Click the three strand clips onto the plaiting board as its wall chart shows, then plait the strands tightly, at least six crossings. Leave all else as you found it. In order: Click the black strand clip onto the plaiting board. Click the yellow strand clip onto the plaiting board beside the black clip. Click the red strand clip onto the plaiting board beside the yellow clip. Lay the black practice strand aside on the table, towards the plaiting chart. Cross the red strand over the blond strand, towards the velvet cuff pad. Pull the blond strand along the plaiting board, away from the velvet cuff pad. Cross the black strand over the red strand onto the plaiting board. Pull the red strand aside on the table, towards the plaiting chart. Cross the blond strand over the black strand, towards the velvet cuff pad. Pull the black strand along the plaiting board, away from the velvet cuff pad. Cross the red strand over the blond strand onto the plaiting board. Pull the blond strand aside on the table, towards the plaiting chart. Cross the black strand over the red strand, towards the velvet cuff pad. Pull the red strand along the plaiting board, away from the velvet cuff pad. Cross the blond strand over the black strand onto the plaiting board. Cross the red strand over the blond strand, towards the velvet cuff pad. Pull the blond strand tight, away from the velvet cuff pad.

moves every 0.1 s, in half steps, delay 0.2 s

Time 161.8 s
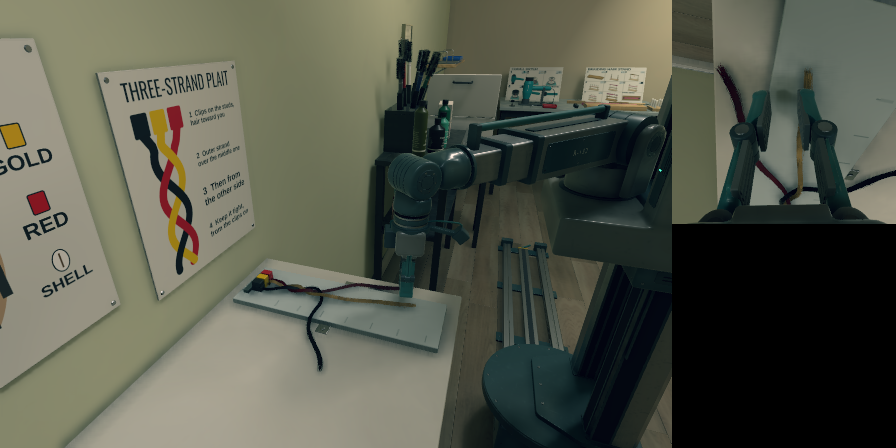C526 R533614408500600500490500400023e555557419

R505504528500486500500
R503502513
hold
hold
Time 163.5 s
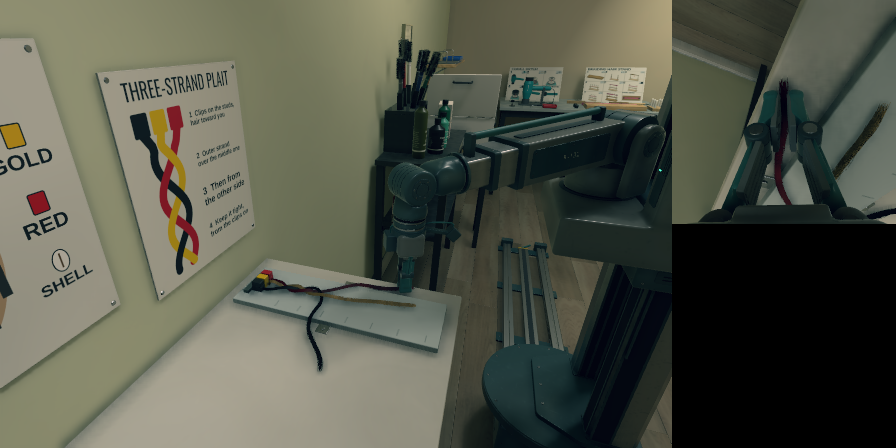C526 R534622419500600500509500400005e557564429

R496454484
R493438465500502500500
R489432425500532500500
R484440388500564500500
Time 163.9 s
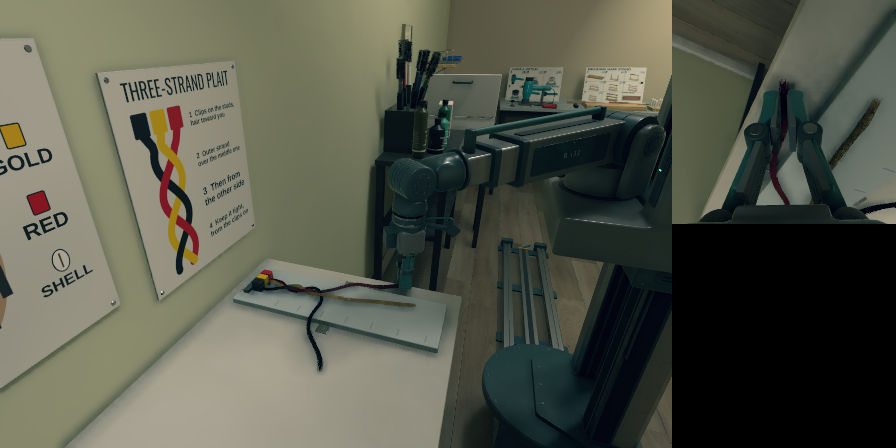C526 R534619419500600500513500401005e557561428

R472460361501590498500
R457480348501604498500
R433496352498608499500
R412504361498610501500
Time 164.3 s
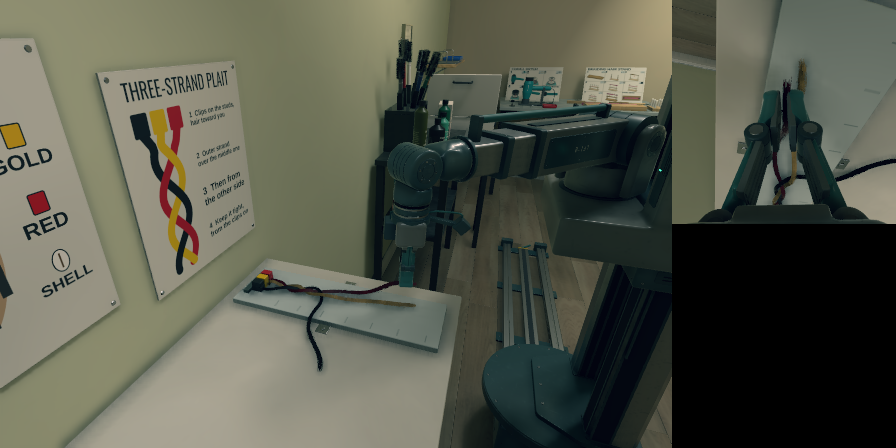C526 R532609405499600500490500400005e553553414

R397520380498606501500
R394540398500598500500
R410558425500578500500
R434566450500554500500
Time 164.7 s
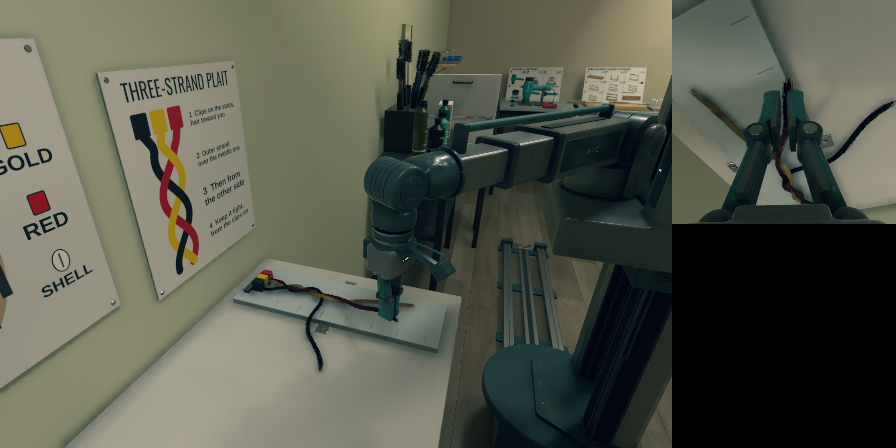C526 R518609378500600500427500431005e539553391

R464558472499530502500
R485544488
R497526497
hold
